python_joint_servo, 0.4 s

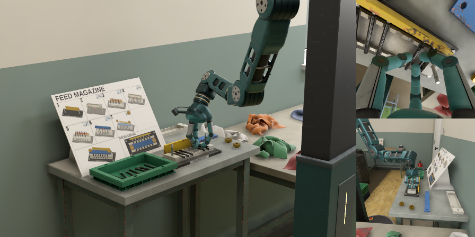R joints 27 21 74 39 -108 76, 462 -119 44, 0 0 -100, -9 -100 0, 17, tips 0 -16 152, 15 8 152, -14 8 152. Torso joints 836. Base. Camera -785 1507 707, 61 -74 -27, -77 -64 0
arm.servo_j([0.468, 0.369, 1.297, 0.679, -1.883, 1.333])
arm.gripper.move(0.017)
arm.move_thumb(0.000, -0.016, 0.152)
arm.move_index(0.015, 0.008, 0.152)
arm.move_middle(-0.014, 0.008, 0.152)
torso.move(0.836)
base.move(0.000, 0.000, 0.000)

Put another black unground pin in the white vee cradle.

arm.servo_j([0.407, 0.272, 1.596, 0.705, -1.927, 1.431])
arm.move_index(0.015, 0.009, 0.152)
arm.move_middle(-0.014, 0.009, 0.152)
